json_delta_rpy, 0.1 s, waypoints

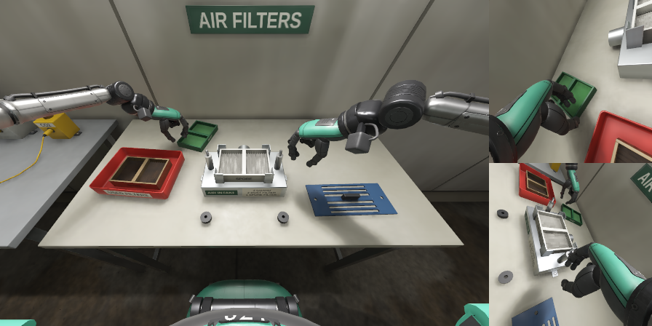R 439 -159 949, 1 1 -100, 68 73 1, 27, tips 15 26 124, 24 68 125, 7 68 125, -10 40 66, -21 39 58. L 625 251 870, -2 0 -100, -70 72 1, 28, tips 15 -25 124, 24 -68 125, 6 -69 125, -10 -40 65, -21 -38 58. Base. Head 0 41. Camera 144 0 1277, 65 0 -76, 0 -100 0

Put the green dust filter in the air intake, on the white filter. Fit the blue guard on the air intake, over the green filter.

{"right": {"position": {"x": -21.2, "y": -87.5, "z": -30.3}, "rotation": {"roll": -0.4, "pitch": 0.5, "yaw": -22.7}, "thumb": {"thumb_x": 0.2, "thumb_y": 0.4, "thumb_z": 0.0}, "index": {"index_x": 0.0, "index_y": -0.8, "index_z": 0.0}, "middle": {"middle_x": 0.0, "middle_y": 0.1, "middle_z": 0.0}, "little": {"little_x": -0.1, "little_y": 0.1, "little_z": 0.8}}, "left": {"position": {"x": 60.6, "y": -43.8, "z": -10.7}, "rotation": {"roll": 0.3, "pitch": -0.7, "yaw": 21.9}, "grip": 0.30, "thumb": {"thumb_x": 0.2, "thumb_y": -1.5, "thumb_z": 0.0}, "index": {"index_x": 0.0, "index_y": 0.5, "index_z": 0.0}, "middle": {"middle_x": 0.0, "middle_y": -0.1, "middle_z": 0.0}, "ring": {"ring_x": 0.0, "ring_y": 0.0, "ring_z": 0.2}, "little": {"little_x": 0.2, "little_y": 0.0, "little_z": 0.4}}, "base": {"forward": -0.1, "left": 0.3, "turn_left": 0.0}, "head": {"pan": 0.8, "tilt": 0.1}}
